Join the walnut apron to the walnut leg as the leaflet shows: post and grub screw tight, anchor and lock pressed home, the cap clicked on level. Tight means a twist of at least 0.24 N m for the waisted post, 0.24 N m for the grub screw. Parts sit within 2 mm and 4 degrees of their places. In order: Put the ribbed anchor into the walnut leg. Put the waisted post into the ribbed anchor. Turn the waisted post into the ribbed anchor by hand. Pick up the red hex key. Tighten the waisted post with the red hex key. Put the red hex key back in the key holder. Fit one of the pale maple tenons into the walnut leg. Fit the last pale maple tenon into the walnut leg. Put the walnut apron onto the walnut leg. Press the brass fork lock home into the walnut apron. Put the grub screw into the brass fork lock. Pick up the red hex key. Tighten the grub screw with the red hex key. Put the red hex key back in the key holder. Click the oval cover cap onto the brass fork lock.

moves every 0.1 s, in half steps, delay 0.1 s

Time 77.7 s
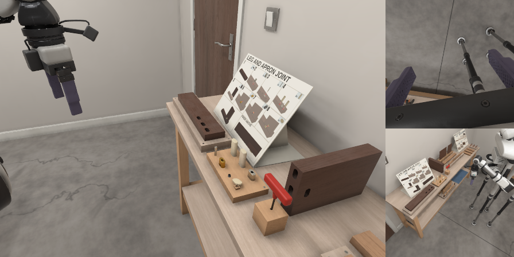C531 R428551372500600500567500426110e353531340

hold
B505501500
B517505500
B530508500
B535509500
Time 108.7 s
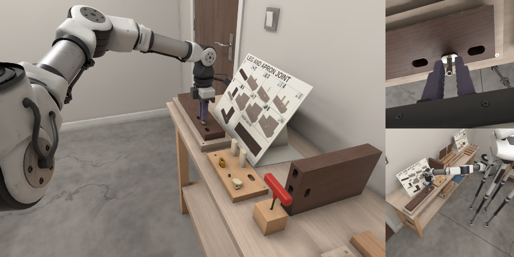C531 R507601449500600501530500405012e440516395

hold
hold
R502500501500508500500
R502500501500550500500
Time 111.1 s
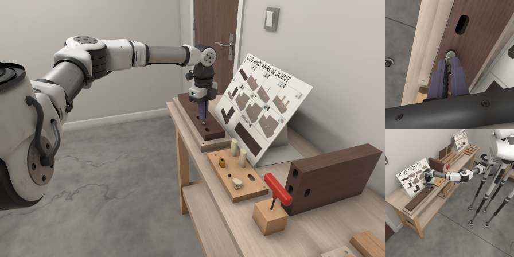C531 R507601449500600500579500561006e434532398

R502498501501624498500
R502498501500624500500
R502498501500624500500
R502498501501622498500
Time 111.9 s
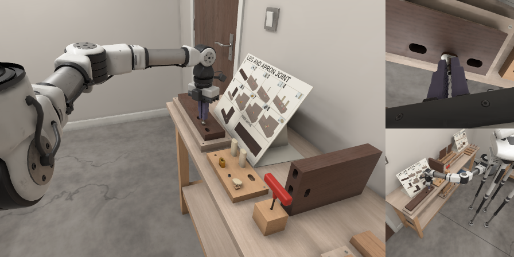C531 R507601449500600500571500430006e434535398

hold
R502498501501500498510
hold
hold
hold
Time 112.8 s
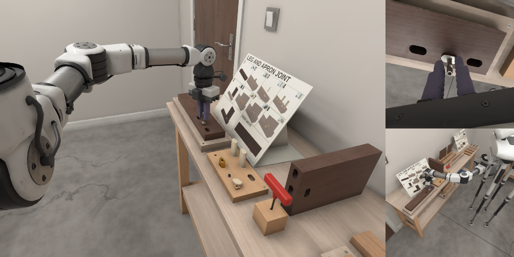C531 R507601449501600500571500429016e434535398

R500500500500406500500
R498500499500382500500
R500500500500376500500
R500500500500376500500
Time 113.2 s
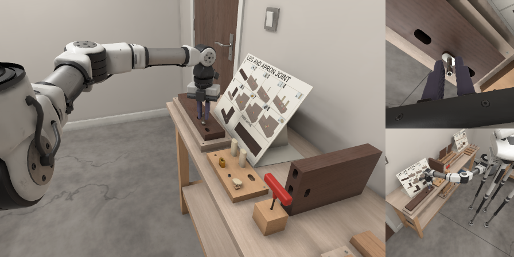C531 R507601449501600501599499489016e434534398

R500500500498376499500
R500500500498376499500
R500500500500376500500
R501498498500376500500
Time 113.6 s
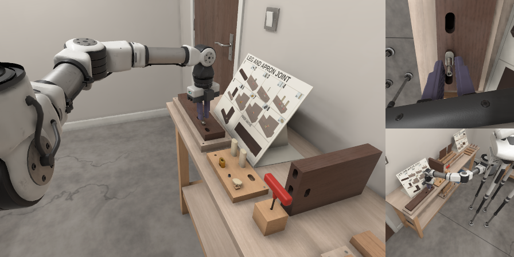C531 R507601449501600500571499571016e434532398

R501500498500376500500
R500500500498376499500
R500500500498376499500
R500500500500376500500
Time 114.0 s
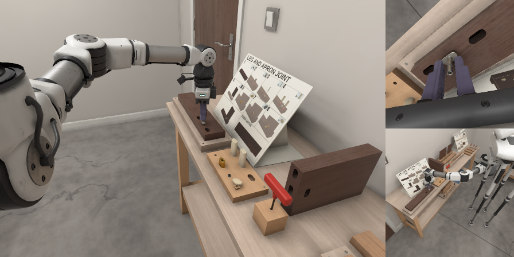C531 R507601449501600500489500599016e435530397

R500500500500378500500
R500500500500378500500
R500500500500376500500
R500500500500376500500
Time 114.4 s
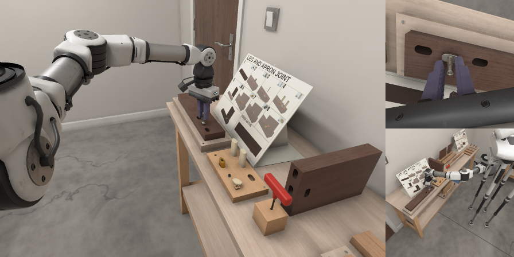C531 R507601449501600500423500564016e435528397

R500500500500376500500
R498500499498376499500e510476497
R500500500498376499500
R499498502500376500500
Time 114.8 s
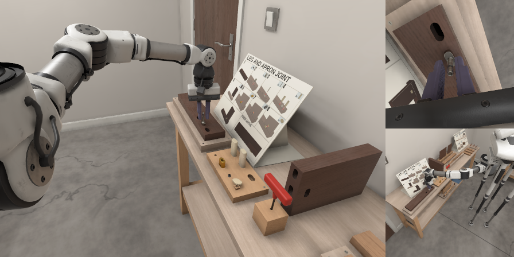C531 R507601449501600500405501469016e437523396

R500500500499376502500
R500500500499376502500
R500500500500376500500
R500498500500376500500
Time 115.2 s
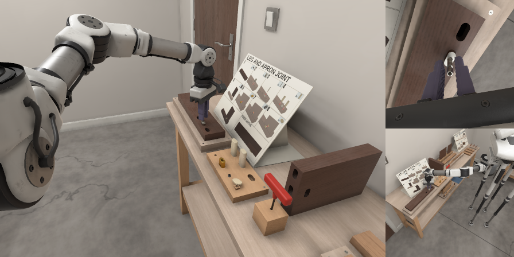C531 R507601449500600500465500406016e439519396

R500500500500386500500
R500500500500426500500
hold
hold
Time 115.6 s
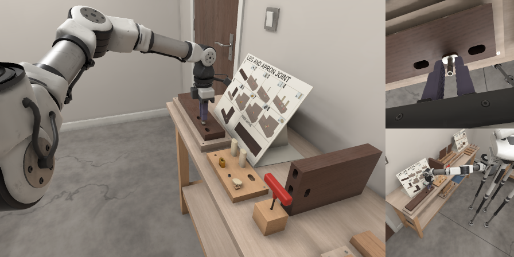C531 R507601449501600501530500405016e440516395

hold
R500500500500500500483
hold
hold
hold
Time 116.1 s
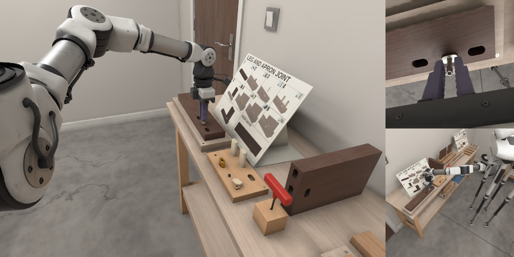C531 R507601449501600501530500405007e440516395

hold
hold
R500500500500526500500
R500500500500574500500
R500500500500610500500
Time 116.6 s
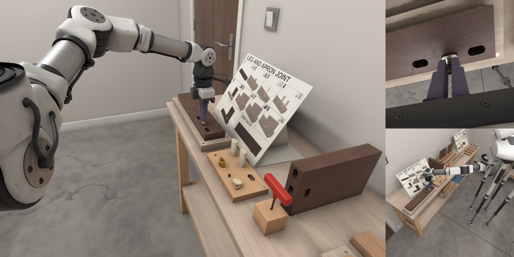C531 R507601449501600500517500401007e440518395

R500500500500622500500
R500500500500622500500
R500500500500624500500
R500500500501624498500
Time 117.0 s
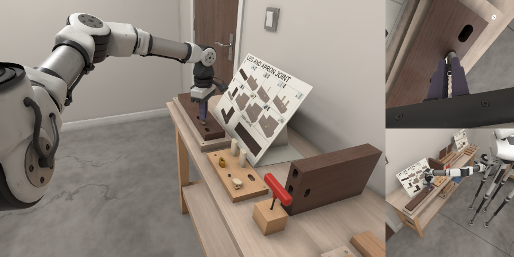C531 R507601449500600500436500423007e438522396

R500500500501624498500
R502500501500624500500
R502500501500624500500
R502500501501622498500
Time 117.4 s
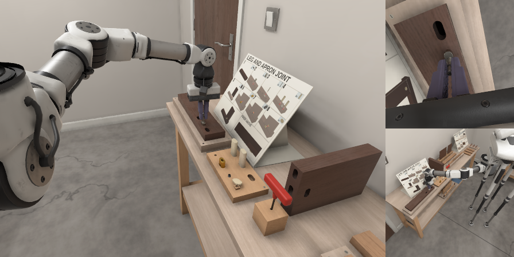C531 R507601449500600500400500502007e436525397

R500500500501622498500
R500500500501624498500
R502500501501624498500
R502500501500624500500
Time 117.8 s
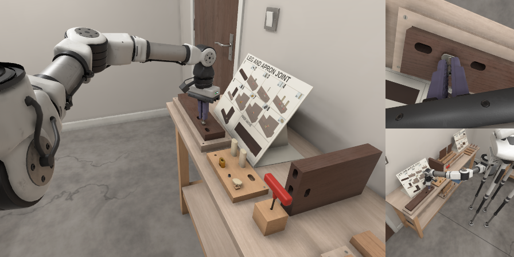C531 R507601449500600500439500579007e435528397

R502500501500624500500
R502500501501624498500
R500500500501624498500
R502500501500624500500
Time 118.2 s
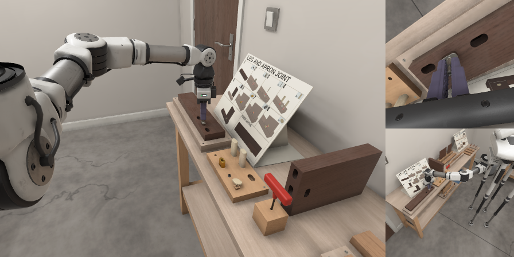C531 R507601449500600500523500597007e434531398

R502500501500624500500
R502500501501624498500
R502500501501622498500
R502500501500622500500
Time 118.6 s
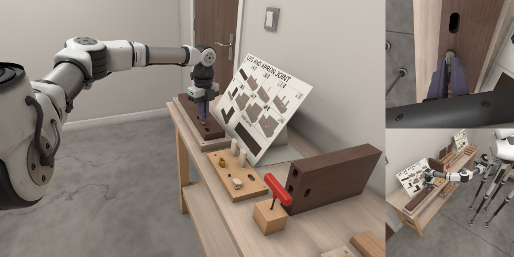C531 R507601449501600500590499543007e434533398

R502500501500624500500
R502500501501624498500
R502500501501624498500
R502500501501598498500
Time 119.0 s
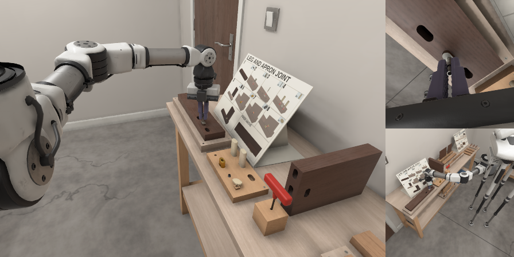C531 R507601449500600500595500467007e434534398

R502500501500550500500
hold
hold
R502500501501500498510
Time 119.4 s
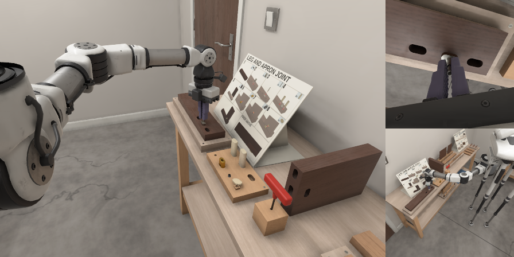C531 R507601449500600500571500430007e434535398

hold
hold
R500500500
R498500499500490500500
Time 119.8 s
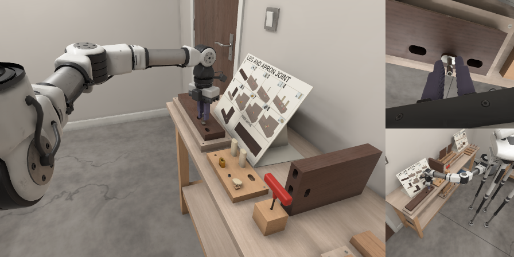C531 R507601449501600500571500430017e434535398

R498500499500450500500
R500500500500406500500
R500500500500382500500
R500500500500376500500
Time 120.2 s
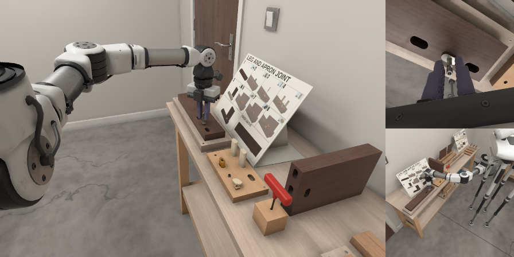C531 R507601449501600500595499468017e434534398

R500500500500376500500
R500500500498376499500
R500500500498376499500
R500500500500376500500
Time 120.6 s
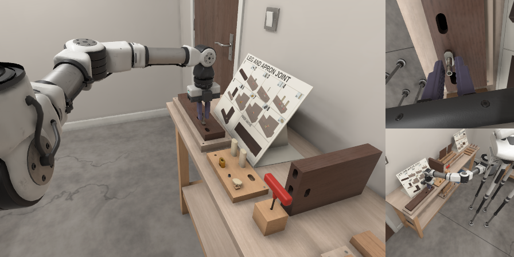C531 R507601449501600500590499544017e434533398

R500500500500376500500
R500500500500376500500
R500500500498376499500
R501500498498378499500
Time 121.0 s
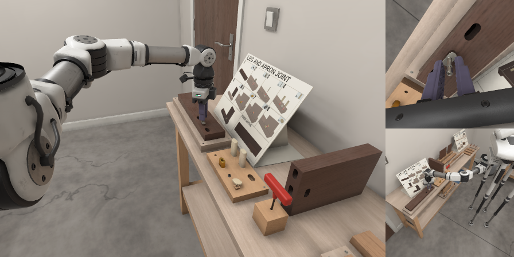C531 R507601449500600501522499597017e434531398

R500500500500378500500
R500500500500376500500
R500500500500376500500
R500500500500376500500
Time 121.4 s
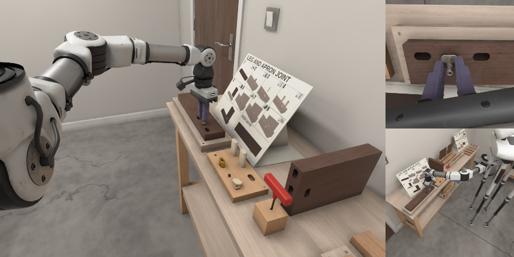C531 R507601449501600500438500579017e435529397

R500500500500376500500
R500500500500376500500
R500500500498376499500
R500498500498376499500
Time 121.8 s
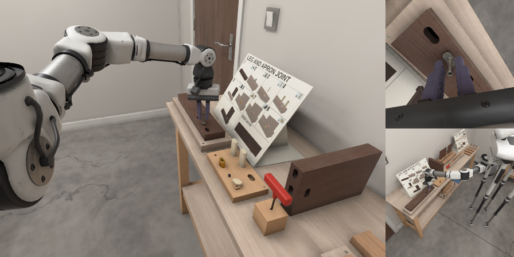C531 R507602449501600501400501501017e436526397

R499500502499378502500
R500500500499378502500
R500500500500376500500
R500500500500376500500
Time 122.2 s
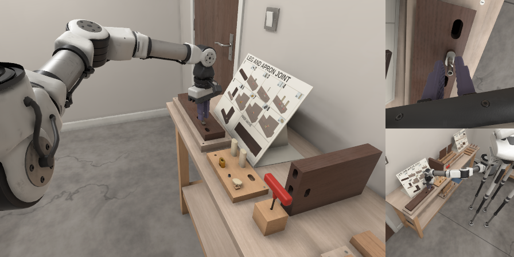C531 R507601449500600500445500417017e438522396

R500500500500376500500
R500500500500384500500
R500500500500426500500
R500500500500472500500
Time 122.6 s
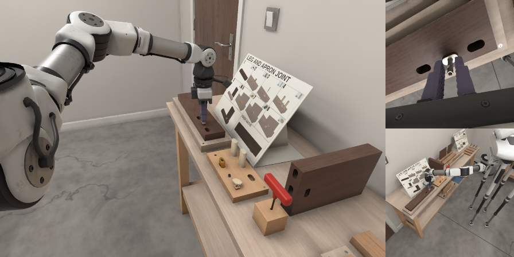C531 R507601449501600501525500403017e439518395

hold
hold
R500500500500500500483
hold
hold
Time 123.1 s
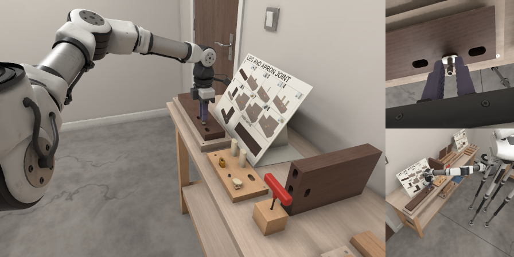C531 R507601449501600501530500405016e439518395

hold
R500500500500508500500
R500500500500550500500
R500500500500596500500
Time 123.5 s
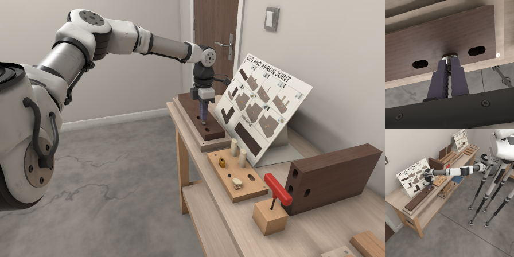C531 R507601449501600501525500403006e439518395

R500500500500618500500
R500500500500622500500
R500500500500624500500
R500500500500624500500
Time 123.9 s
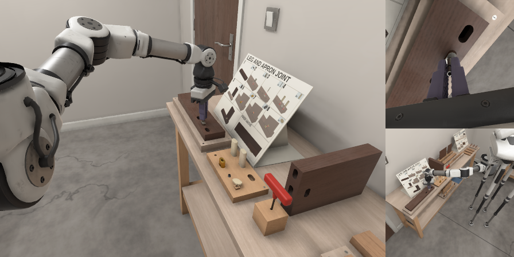C531 R507602449500600500435500424006e437523396

R500500500500624500500
R500500500500624500500
R500500500501624498500
R502500501501624498500
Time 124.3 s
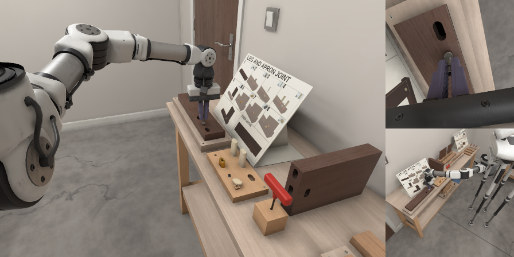C531 R507602449500600500400500503006e436526397

R502500501501624498500
R502500501501624498500
R502500501501624498500
R502500501501624498500
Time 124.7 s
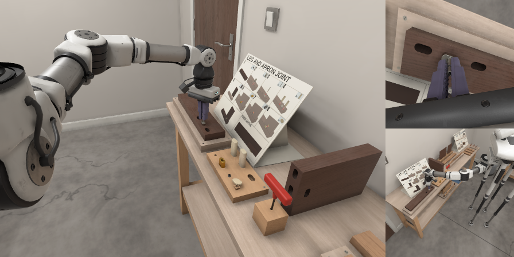C531 R507602449500600500431500572006e435528397

R502500501501624498500
R502500501501624498500
R502500501501624498500
R502500501501624498500
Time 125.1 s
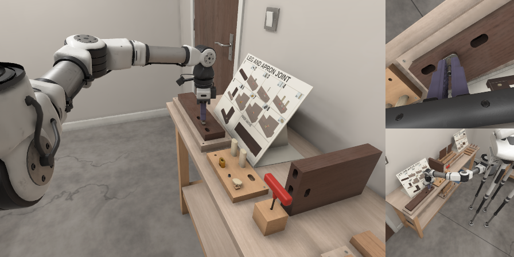C531 R507602449500600500513500599006e434531398

R502500501500624500500
R503500499500624500500
R503500499501624498500
R503500499501624498500
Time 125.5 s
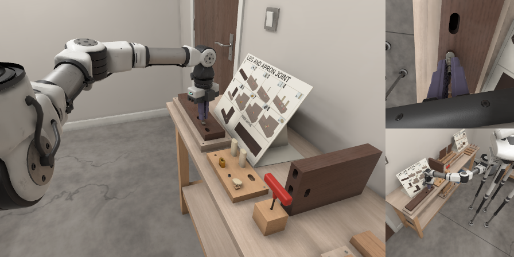C531 R507602449500600500591500542006e434533398

R502500501500624500500
R500500500500624500500
R500500500500624500500
R500500500500616500500
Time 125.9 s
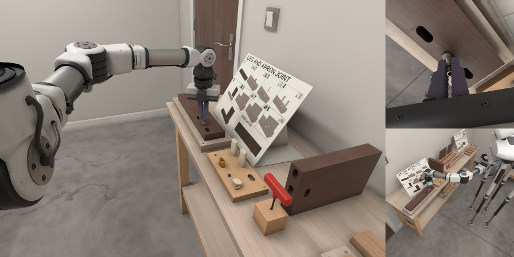C531 R507602449500600500594500466006e434535398

R500500500500574500500
hold
R500500500500504500500
hold
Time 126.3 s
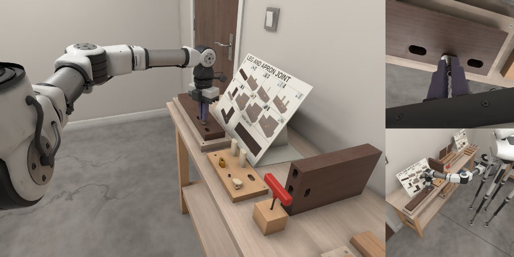C531 R507602449500600500571500429006e434536398

hold
R500500500500500500540
R500500500500500500540
R500500500500500500540
R500500500500500500540
R500500500500500500540
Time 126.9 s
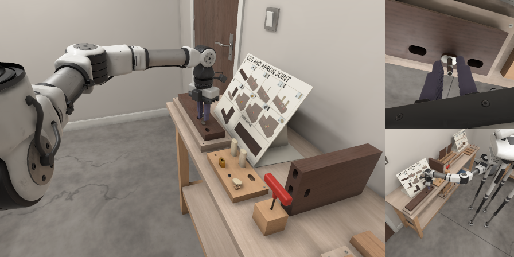C531 R507602449500600500571500429027e434536398

R500500500500500500540
R500500500500500500540
R500500500500500500540
R500500500500500500537
